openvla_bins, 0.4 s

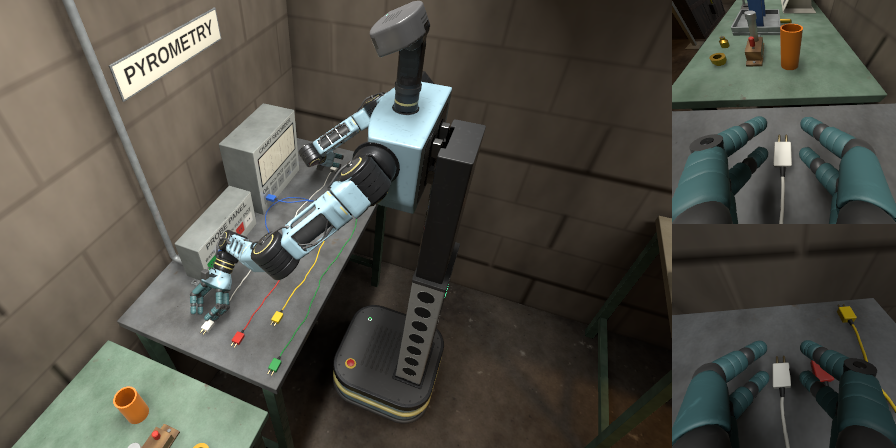R -9 -274 1813, 40 -8 91, 87 34 -35, 33, tips 19 -25 131, 19 24 131, -19 25 131, -19 -24 131. L -387 262 1269, -36 93 -12, -90 -31 32, 33, tips 19 24 131, 19 -25 131, -19 -25 131, -19 25 131. Base. Camera 1988, -1 -71 -70

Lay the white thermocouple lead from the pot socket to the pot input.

128 132 133 128 124 124 75 128 128 128 128 128 128 128 128 128 128 128 128 129 133 133 128 128 128 75 128 128 128 128 128 128 128 128 128 128 128 128 128 128 128
